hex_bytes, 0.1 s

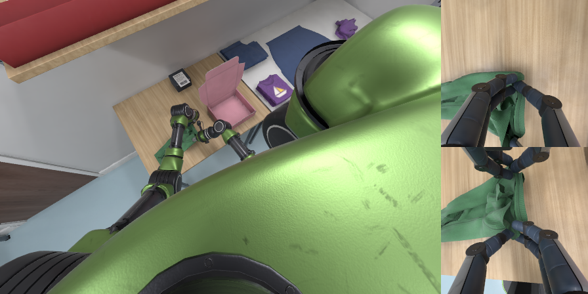R -139 844 340, -41 87 27, 81 22 54, 0, tips 0 -8 145, 12 4 147, -12 5 147. L -201 846 438, -32 94 11, 85 23 48, 0, tips 0 7 146, 12 -4 147, -12 -4 146. Base. Camera 1709, 0 95 31, 100 0 0

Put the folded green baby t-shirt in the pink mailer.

8128197B083885E81CFFF80080080080080080080080080080982A7A984C85980CFFF800800800800800800800800800800800800
